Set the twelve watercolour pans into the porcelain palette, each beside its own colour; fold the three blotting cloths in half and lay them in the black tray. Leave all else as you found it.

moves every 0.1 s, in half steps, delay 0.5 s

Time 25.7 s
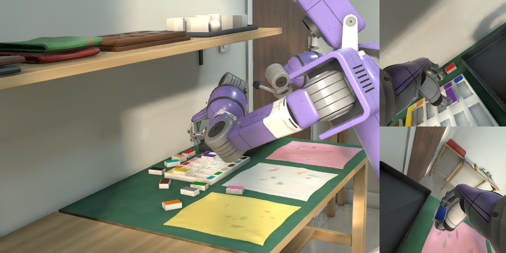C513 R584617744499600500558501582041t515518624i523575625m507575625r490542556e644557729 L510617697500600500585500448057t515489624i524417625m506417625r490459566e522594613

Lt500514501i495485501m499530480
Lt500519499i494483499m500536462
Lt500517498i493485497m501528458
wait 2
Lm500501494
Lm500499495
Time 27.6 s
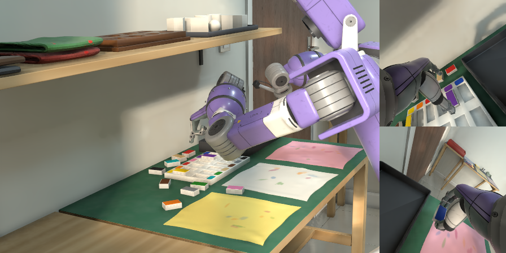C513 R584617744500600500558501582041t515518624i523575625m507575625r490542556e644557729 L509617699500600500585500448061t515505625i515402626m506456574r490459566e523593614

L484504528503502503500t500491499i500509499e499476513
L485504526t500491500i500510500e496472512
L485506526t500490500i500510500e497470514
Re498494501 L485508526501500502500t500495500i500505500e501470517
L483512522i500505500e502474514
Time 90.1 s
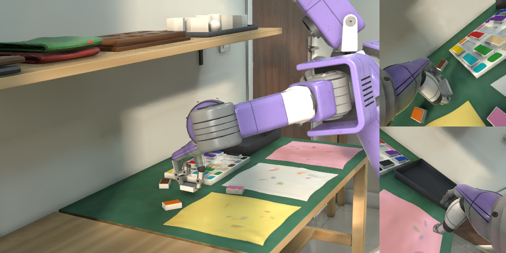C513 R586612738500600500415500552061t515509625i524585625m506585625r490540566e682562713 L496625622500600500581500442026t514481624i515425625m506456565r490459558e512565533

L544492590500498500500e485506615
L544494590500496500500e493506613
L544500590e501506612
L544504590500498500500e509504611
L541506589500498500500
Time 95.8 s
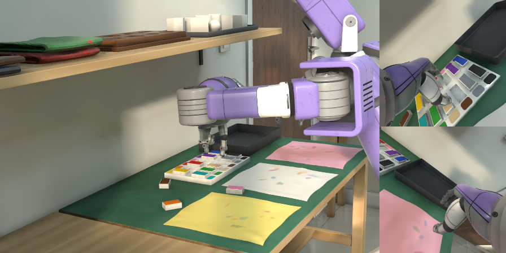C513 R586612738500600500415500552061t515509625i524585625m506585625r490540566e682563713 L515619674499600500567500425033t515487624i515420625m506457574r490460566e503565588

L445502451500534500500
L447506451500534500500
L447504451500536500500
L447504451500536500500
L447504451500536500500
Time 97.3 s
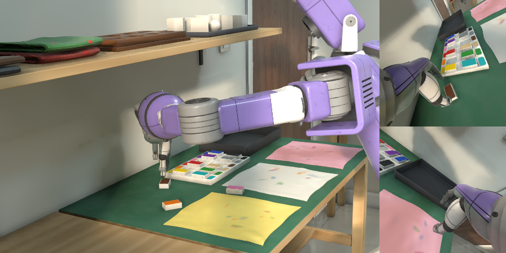C513 R586612738500600500415500552061t515509625i524585625m506585625r490540566e682562713 L478622640500600501489501401034t515487624i515420625m506457574r490460566e504566550

hold
L500510500
L500520500
L498526501
L498524501
L500522500
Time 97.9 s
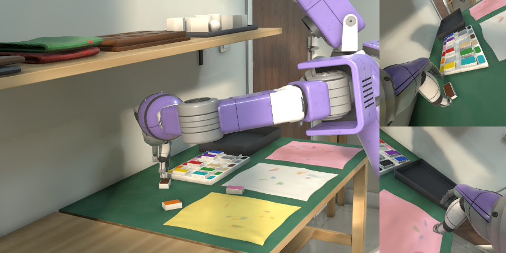C513 R586612738500600500415500552061t515509625i524585625m506585625r490540566e682562713 L478623640500600500489500401034t515487624i515420625m506457574r490460566e504566551

L500516500
L500508500
hold
hold
Lt500495500i500505500
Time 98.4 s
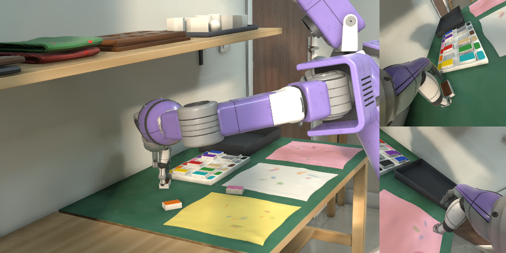C513 R586612738500600500415500552061t515509625i524585625m506585625r490540566e682562713 L478628640500600500489500401034t515487624i515420625m506457574r490460566e504568551

hold
Lt500495500i500505500
Lt500496500i500504500
Lt500499500i500502500
Lt500495499i501506499m500500499r500500499
Lt500490498i501510498m500500497r500500497
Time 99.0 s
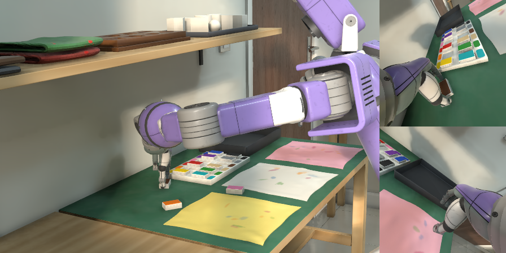C513 R586612738500600500415500552061t515509625i524585625m506585625r490540566e682562713 L478630640500600500489500401031t515486624i515422625m506457574r490460566e504569551

Lt501489498i502511498
Lt501488498i501512498m500500497r500500497
Lm500500497r500500497
Lm500500497
Lm500500497r500500497
hold
L500488500m500500497r500499497
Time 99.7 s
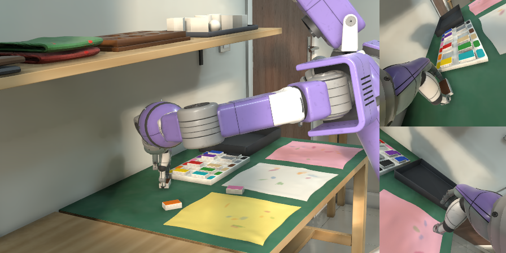C513 R586612738500600500415500552061t515509625i524585625m506585625r490540566e682562713 L478630640500600500489500401026t515482624i515426625m506457571r490460564e504569551

L500468500
L509458507500494500500
L523460519500482500500m500499498r500499498e498474496
L536472529500474500500e497472499
L541480535500468500500
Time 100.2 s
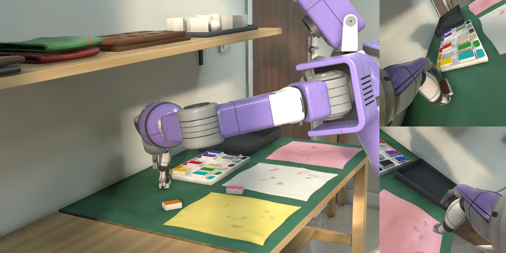C513 R586612738500600500415500552061t515509625i524585625m506585625r490540566e682562713 L478630640500600500489500401026t515482624i515426625m506457567r490460559e504569551

L547488539502466499500m500499499r500499499
L547490541502464499500
L547492541500464500500
L547492539500464500500
L547492539500464500500
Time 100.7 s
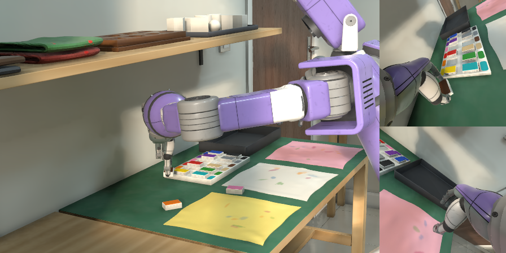C513 R586612738500600500415500552061t515509625i524585625m506585625r490540566e682562713 L483621644500600500502500400026t515482624i515426625m506456564r490458556e504563551

L547494541502464499500
L547498541500464500500e492498560
L547502539500464500500
L549504540500464500500
L547506541500464500500
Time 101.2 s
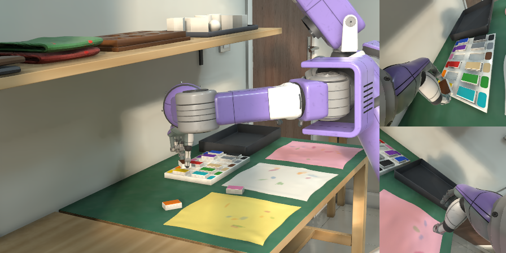C513 R586612738500600500415500552061t515509625i524585625m506585625r490540566e682562713 L494619654500600500530500405026t515482624i515426625m506455563r490457555e502561556

L549506540500466500500
L547506539500466500500
L547506539500464500500e514506585
L547506541500464500500e519506587
L540512533500472500500e518508570
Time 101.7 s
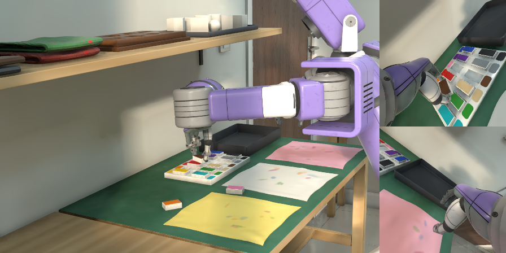C513 R586612738500600500415500552061t515509625i524585625m506585625r490540566e682562713 L506619664500600500559500419026t515482624i515426625m506455563r490457555e501562571

L523524519500484500500
L507526506
L501518502
L500506500500500500500
L500504500
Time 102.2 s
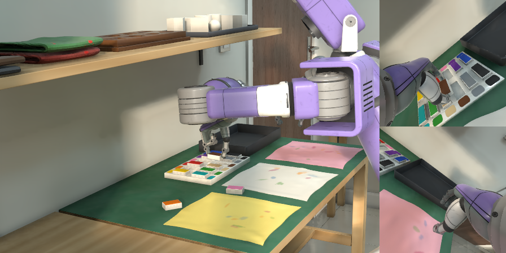C513 R586612738500600500415500552061t515509625i524585625m506585625r490540566e682562713 L518620674500600500581500441026t515482624i515426625m506455563r490457555e504565592

hold
hold
hold
hold
hold
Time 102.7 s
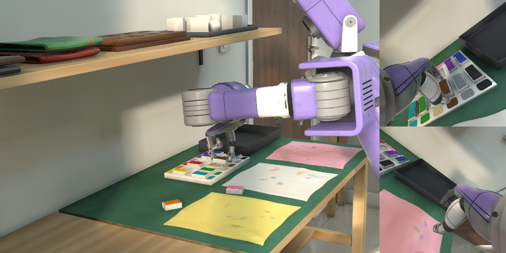C513 R586612738500600500415500552061t515509625i524585625m506585625r490540566e682563713 L521624677500600500585500448026t515482624i515426625m506455563r490457555e505568597

hold
L501502497
L501504497
L501506497
L500506500
L500506500
L500506500
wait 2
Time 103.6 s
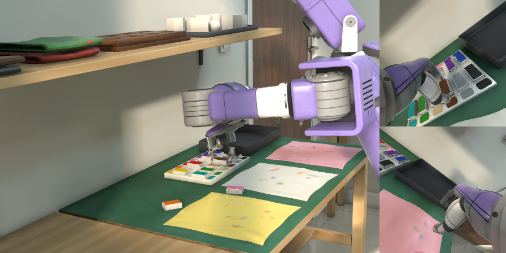C513 R586612738500600500415500552061t515509625i524585625m506585625r490540566e682563713 L521625676500600500585500447026t515482624i515426625m506455563r490457555e505568597

hold
Lt501494499i501506499
Lt500501500i500501500
Li500499500
Lt500501500i500498500
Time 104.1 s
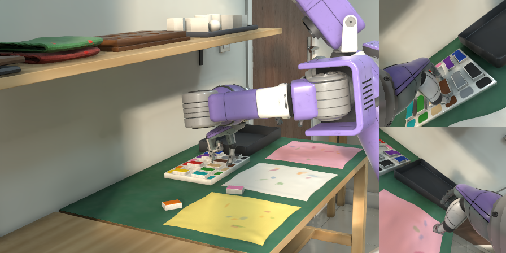C513 R586612738500600500415500552061t515509625i524585625m506585625r490540566e682563713 L521627676500600500585500448027t515482624i515426625m506455563r490457555e506569597

Lt500502500i500497500
Lt500503500i500497500
Li500497500
Lt500501500i500497500
Li500498500
Li500499500
Li500501500
hold
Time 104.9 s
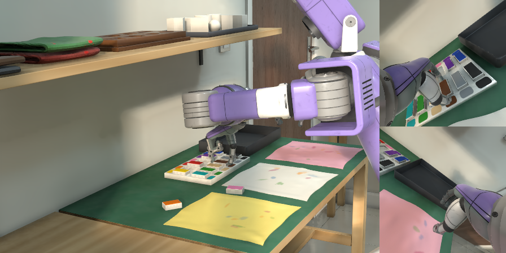C513 R586612738500600500415500552061t515509625i524585625m506585625r490540566e682563713 L521627676500600500585500448033t515486624i515422625m506455563r490457555e506569597

hold
L499480498
L498462494500498500500
L486462471500490500500i500499500m500501504r500501504
L475474445500482500500m500500506r500501505e487482458
L465484426500476500500m500500506r500501505e484486442
L461492417500472500500t500501500i500499500m500500506r500501506e486492434
L460498413499470498500m500501505r500501505e488498429
L460496415499472498500m500501504r500501504e492498430
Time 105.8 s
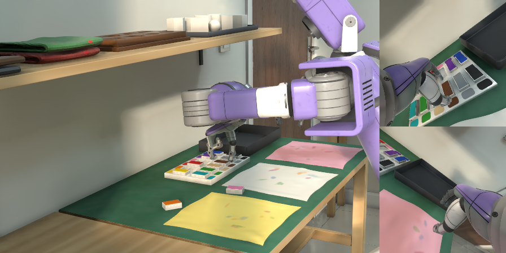C513 R586612738500600500415500552061t515509625i524585625m506585625r490540566e682563713 L521623676500600500585500448033t515486624i515421625m506455563r490457555e505567597

L460496415498472501500r500501502e495494431
L460498415498470501500i500499500m500500501
L460498415498470501500r500500501
L460498415499472498500
L460502413500472500500
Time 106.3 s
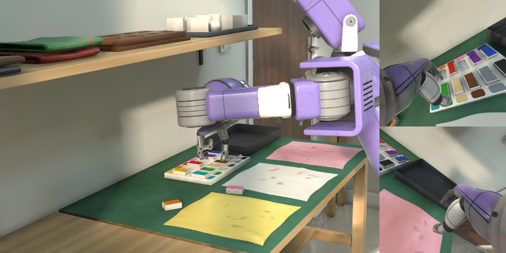C513 R586612738500600500415500552061t515509625i524585625m506585625r490540566e682562713 L512619656500600501595500469034t515487624i515420625m506456572r490459564e501565578

L461504417498472501500e512496426
L460504415498472501500e517492426
L460504415500472500500e521492426
L460504415500472500500e525496429
L460504415498470501500e526498433
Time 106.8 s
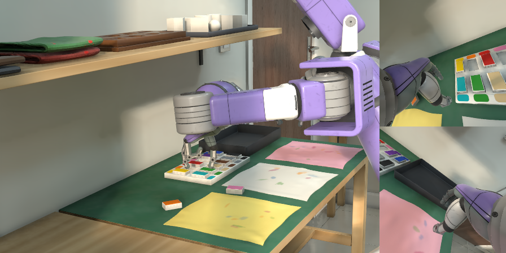C513 R586612738500600500415500552061t515509625i524585625m506585625r490540566e682562713 L502618636500600500600500492034t515487624i515419625m506456574r490460566e502564562

L460504415498472501500e529498440
L463506420500472500500e529494445
L474512442500480500500
L487518469500490500500
L495516489
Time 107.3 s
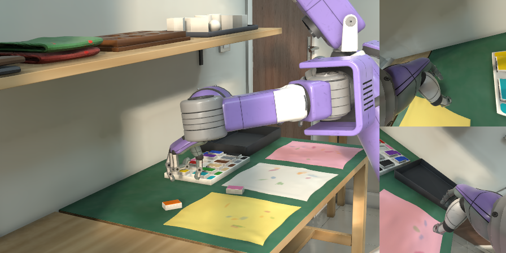C513 R586612738500600500415500552061t515509625i524585625m506585625r490540566e682562713 L492619613500600501599500517034t515487624i515419625m506456574r490460566e507563543

L499510498
L500504500
L500502500
hold
L500502500
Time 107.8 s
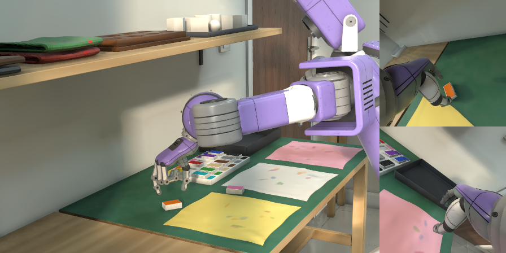C513 R586612738500600500415500552061t515509625i524585625m506585625r490540566e682562713 L484622597500600501593500536034t515487624i515419625m506456574r490460566e513563531

hold
hold
hold
L501510502
L501518502
L500526500
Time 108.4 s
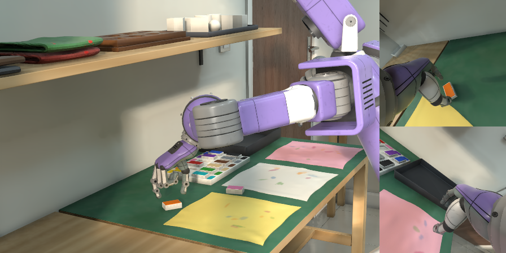C513 R586612738500600500415500552061t515509625i524585625m506585625r490540566e682562713 L484623596500600500593500536034t515487624i515419625m506456574r490460566e513563531

L500524500500498500500
L500522500
L500516500
L500508500
hold
hold
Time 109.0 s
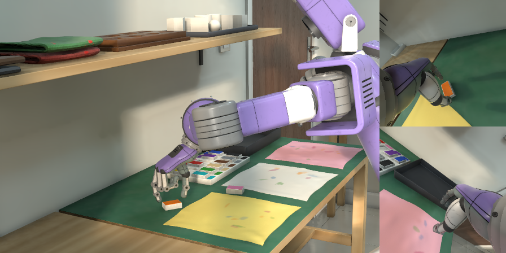C513 R586612738500600500415500552061t515509625i524585625m506585625r490540566e682562713 L484626597500600500593500536034t515487624i515419625m506456574r490460566e512565531

Lt500495500i500505500
hold
Li500505500
Lt500496500i500504500
Lt500498500i501502500
Lt500494499i501506499m500500498r500500498
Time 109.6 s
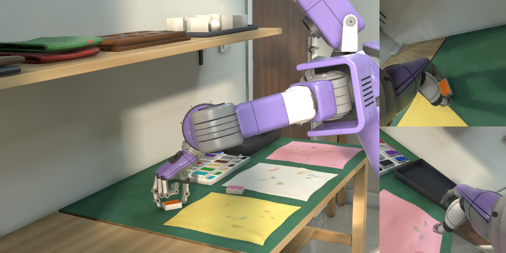C513 R586612738500600500415500552061t515509625i524585625m506585625r490540566e682562713 L484630597500600500593500537034t515487624i515419625m506456574r490460566e512566532

Lt500490499i501510499m500500497r500500497
Lt501490499i501510499m500500497
Lt501489499i501511499m500500497r500500497
Lt501488498i501512498m500500497r500500497
Lm500500497
Lm500500497r500500497
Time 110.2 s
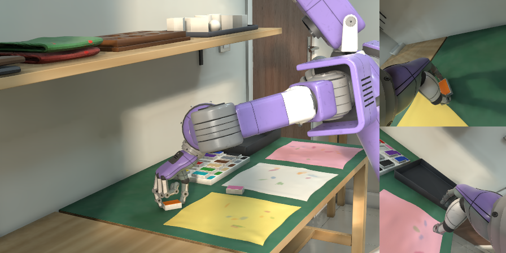C513 R586612738500600500415500552061t515509625i524585625m506585625r490540566e682562713 L484630597500600500593500537027t515482624i515425625m506456573r490460565e512566532

hold
L500490500m500500497r500499497
L500472500
L502458514500506500500
L506458536498514501500m500499498r500499498
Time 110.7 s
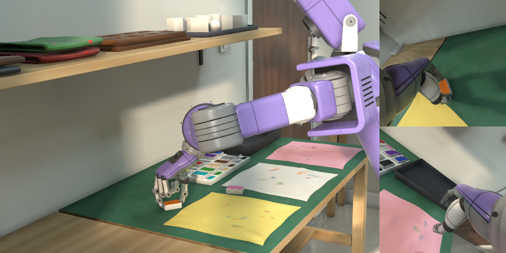C513 R586612738500600500415500552061t515509625i524585625m506585625r490540566e682562713 L484630597500600500593500537026t515481624i515425625m506456568r490460561e512566532

L510468561498524501500
L512482577499530498500e474494552
L512488586501532497500e474496556
L512490586500532500500e475496560
L514492587501534502500e478496561
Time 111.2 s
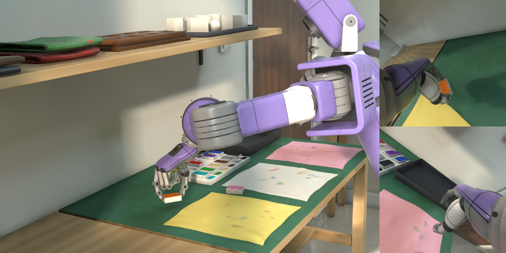C513 R586612738500600500415500552061t515509625i524585625m506585625r490540566e682562713 L484624598500600500594500534026t515481624i515425625m506456565r490459557e512564532

L514492585501532502500
L514492585502532499500
L513496588502534499500
L513502588500534500500
L513506588500534500500e491502562
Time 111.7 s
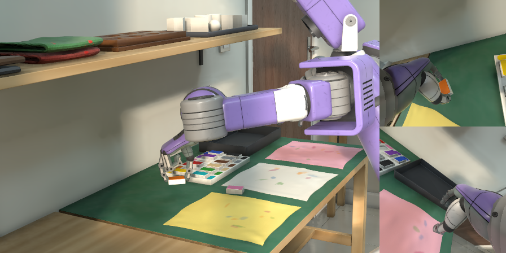C513 R586612738500600500415500552061t515509625i524585625m506585625r490540566e682562713 L488619619500600499600500508026t515481624i515425625m506455563r490458556e506563544

L514506587502534499500e494500559
L514506587502534499500e497500560
L514508587503532501500e498504559
L513508588501532502500
L511512569500526500500
